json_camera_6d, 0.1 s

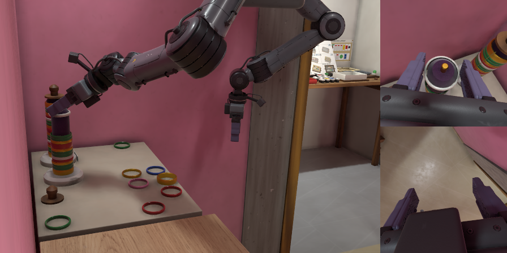R 170 28 1589, -3 96 29, 16 -28 95, 94. L -367 -53 1188, -83 49 28, 16 -28 95, 59. Base. Camera 519, 3 -96 -29
{"right": {"position": [0.170, 0.028, 1.589], "rotation": [-0.987, -0.075, 0.140, 0.155, -0.281, 0.947], "gripper": 0.094}, "left": {"position": [-0.367, -0.053, 1.188], "rotation": [-0.539, -0.827, -0.157, 0.155, -0.280, 0.947], "gripper": 0.059}, "base": [0.000, 0.000, 0.000]}

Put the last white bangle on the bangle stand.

{"right": {"position": [0.170, 0.028, 1.589], "rotation": [-0.987, -0.075, 0.140, 0.155, -0.281, 0.947], "gripper": 0.094}, "left": {"position": [-0.368, -0.016, 1.199], "rotation": [-0.540, -0.827, -0.156, 0.154, -0.280, 0.948], "gripper": 0.054}, "base": [0.000, 0.000, 0.000]}
